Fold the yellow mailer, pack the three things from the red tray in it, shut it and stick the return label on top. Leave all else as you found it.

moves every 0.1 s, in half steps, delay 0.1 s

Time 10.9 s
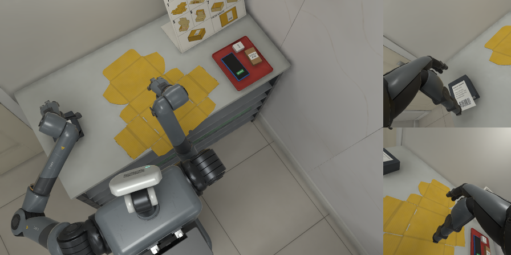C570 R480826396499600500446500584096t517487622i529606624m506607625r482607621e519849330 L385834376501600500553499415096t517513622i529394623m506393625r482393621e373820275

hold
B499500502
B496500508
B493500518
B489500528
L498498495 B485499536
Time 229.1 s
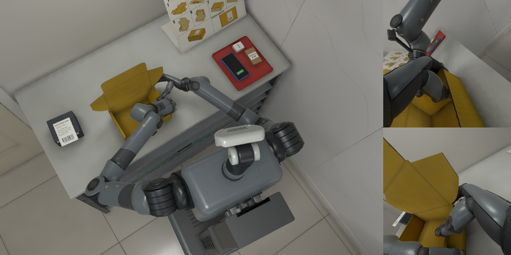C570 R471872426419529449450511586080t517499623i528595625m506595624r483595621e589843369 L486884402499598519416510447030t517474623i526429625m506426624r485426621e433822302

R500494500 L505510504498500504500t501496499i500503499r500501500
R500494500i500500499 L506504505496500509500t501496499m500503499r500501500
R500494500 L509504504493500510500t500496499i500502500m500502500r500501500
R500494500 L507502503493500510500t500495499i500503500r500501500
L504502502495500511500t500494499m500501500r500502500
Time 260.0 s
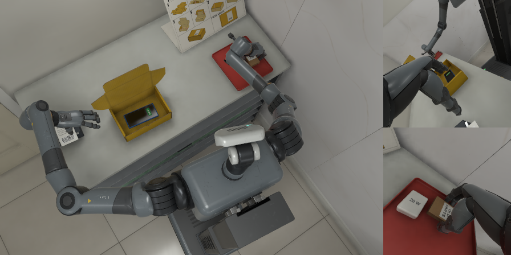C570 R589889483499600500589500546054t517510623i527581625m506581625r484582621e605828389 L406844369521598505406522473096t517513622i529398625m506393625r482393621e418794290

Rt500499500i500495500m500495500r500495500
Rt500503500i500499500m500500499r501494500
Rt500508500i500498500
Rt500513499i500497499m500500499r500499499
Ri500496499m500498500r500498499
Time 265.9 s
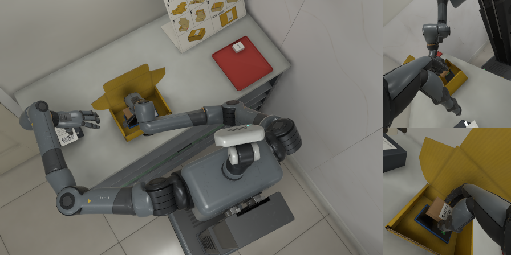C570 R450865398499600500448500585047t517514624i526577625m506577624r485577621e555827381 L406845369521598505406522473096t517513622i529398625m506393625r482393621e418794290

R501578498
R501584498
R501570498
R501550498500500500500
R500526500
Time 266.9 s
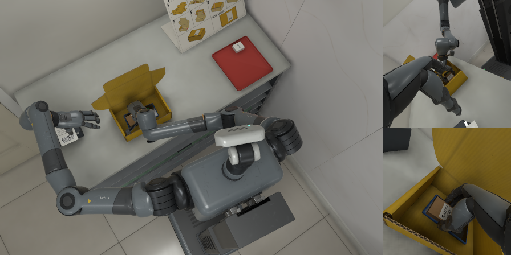C570 R450886398499600500448500585049t518512624i526578625m506578625r485578621e555831376 L406844369521598505406522473096t517513622i529398625m506393625r482393621e418794290

Rt500498500i500502500m500502500r500503500
Rt500497500i500503500m500503500r500503500
Rt500495500i500505500m500505500r499506500
Rt500497500m500505500
Rt499499500
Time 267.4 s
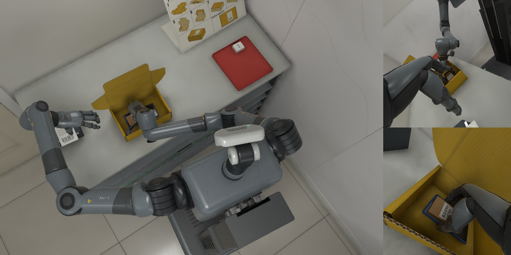C570 R451886398500600500448500585058t517508624i527583625m506583625r484583621e555831376 L406845369521598505406522473096t517513622i529398625m506393625r482393621e418794290

hold
Ri500501500
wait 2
R500454500t500498500i500503500m500503500r500503500e501490516
R500410500e503484526
R505392503e503482526
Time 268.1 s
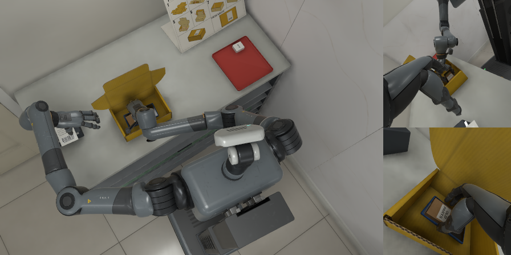C570 R450880398499600500448500585063t516507624i527586625m506586625r484586621e555830377 L406845369521598505406522473096t517513622i529398625m506393625r482393621e418794290

R518400508t500503500i500497500m500497500r500497500
R544424523500506500500t500504500i500498500m500498500
R573456537500510500500t500502500i500498500r500499500
R591482547501510498500t500502500i500498500m500499500r500499500e574510530
R596498549499510497500t501506500i500496500m500498500e580506531
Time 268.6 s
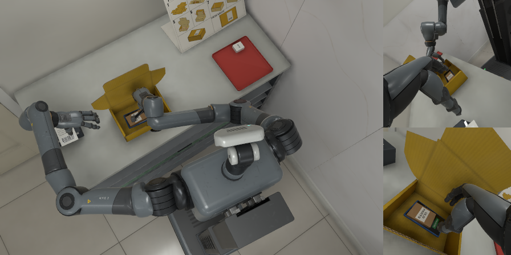C570 R462860403499600500452499588060t517509624i527585625m506585625r484585621e563829383 L406845369521598505406522473096t517513622i529398625m506393625r482393621e418794290

R596504549498512499500t500501500i500499500m500499500e583508521
R596502549500512500500t500499500e583508510
R595502547501510498500e582506503
R594502549501510498500e581502501
R593502552500510500500e580498500
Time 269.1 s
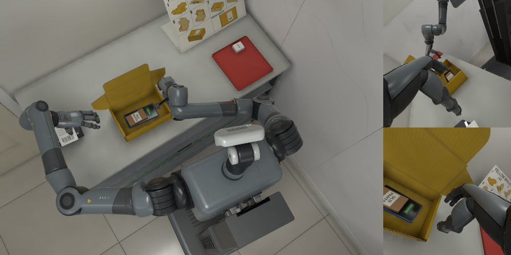C570 R487861417499600500461500592057t517510624i527583625m506584625r484584621e585831388 L406844369521598505406522473096t517513622i529398625m506393625r482393621e418794290

R591502556e580492500
R586504562e575486500
R583502568e571480500
R580502570499498497500e566474500
R579502572501494498500e562470500
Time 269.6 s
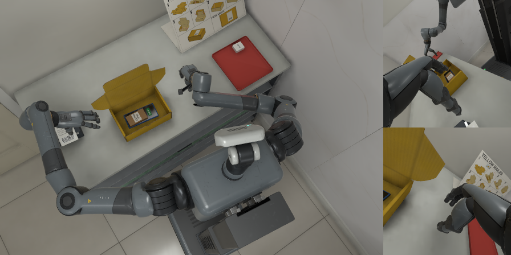C570 R511861433499600500464500593057t517510624i527584625m506584625r484584621e606828388 L406844369521598505406522473096t517513622i529398625m506393625r482393621e418794290

R575502575500492500500e557470500
R575504575500492500500e553470500
R574504577500494500500e546468501
R575506575500494500500
R575508575500494500500
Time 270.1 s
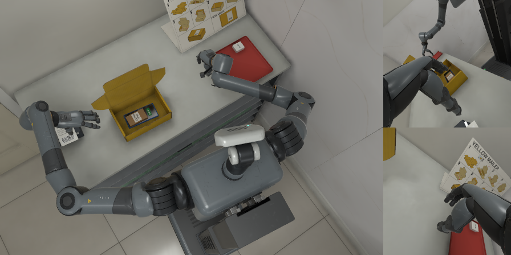C570 R531863454500600500458500591057t517510624i527584625m506584625r484584621e621820388 L406844369521598505406522473096t517513622i529398625m506393625r482393621e418794290

R574510574502494501500
R575516575502494501500
R574520574500494500500
R574522574500494500500
R573524571
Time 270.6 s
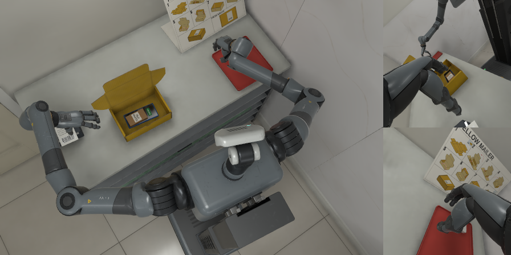C570 R551867474499600499452500588057t517510624i527584625m506584625r484584621e628813389 L406844369521598505406522473096t517513622i529398625m506393625r482393621e418794290

R573528571501496498500
R574528574501496498500
R572528573502496501500
R566526566502496501500
R542516542
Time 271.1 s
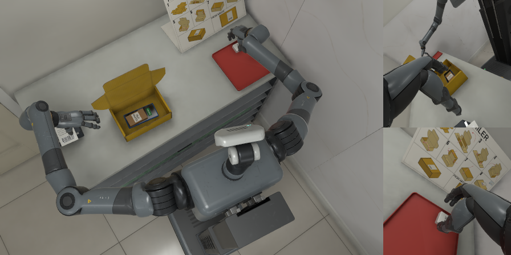C570 R571874493499600500449500586057t517510624i527584625m506584625r484584621e624810393 L406845369521598505406522473096t517513622i529398625m506393625r482393621e418794290

hold
hold
hold
hold
hold
